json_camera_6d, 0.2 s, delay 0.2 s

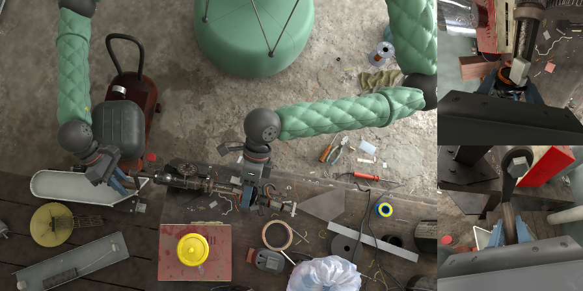R -275 123 1018, 50 71 50, -13 63 -76, 23. L 75 135 918, -13 87 47, 23 -44 87, 53. Camera 1501, 0 -22 -98
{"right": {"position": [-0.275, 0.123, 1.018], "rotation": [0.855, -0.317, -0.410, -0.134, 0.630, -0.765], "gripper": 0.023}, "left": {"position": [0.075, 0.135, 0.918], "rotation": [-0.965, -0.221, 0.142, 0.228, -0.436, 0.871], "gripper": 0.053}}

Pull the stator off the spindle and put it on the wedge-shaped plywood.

{"right": {"position": [-0.276, 0.124, 1.018], "rotation": [0.856, -0.316, -0.409, -0.135, 0.628, -0.767], "gripper": 0.019}, "left": {"position": [0.076, 0.139, 0.914], "rotation": [-0.969, -0.208, 0.137, 0.216, -0.428, 0.877], "gripper": 0.043}}
